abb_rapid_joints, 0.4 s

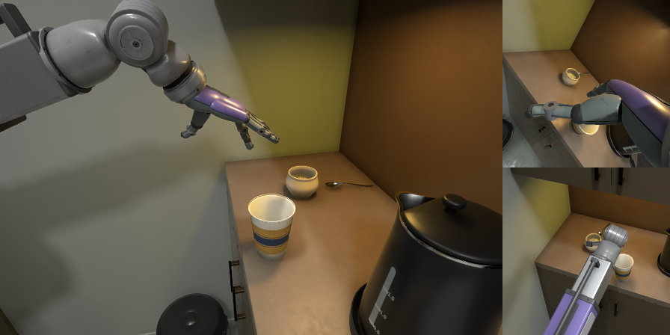R joints 34 108 109 17 -74 -23, 631 -306 216, 1 4 -100, 99 -16 0, 93, tips 90 1 99, 21 103 119, 4 144 103, -17 137 98, -36 118 84. Torso joints 651. Camera 389 -696 422, 54 70 -46, 78 -62 -2
MoveAbsJ [33.7,107.5,108.6,17.0,-74.4,-23.2], vmax, fine, tool0;
g_MoveTo 93.1;
Set_thumb [90.0,1.0,98.5];
Set_index [21.3,103.4,119.1];
Set_middle [4.0,144.0,103.4];
Set_ring [-16.9,136.9,98.3];
Set_little [-36.5,118.1,84.5];
Set_torso [650.5];

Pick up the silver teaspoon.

MoveAbsJ [29.5,103.6,149.3,13.5,-68.6,-15.6], vmax, fine, tool0;
Set_thumb [99.2,3.6,89.6];
Set_middle [4.8,143.7,103.6];
Set_ring [-16.9,137.0,98.5];
Set_little [-36.4,118.3,84.7];
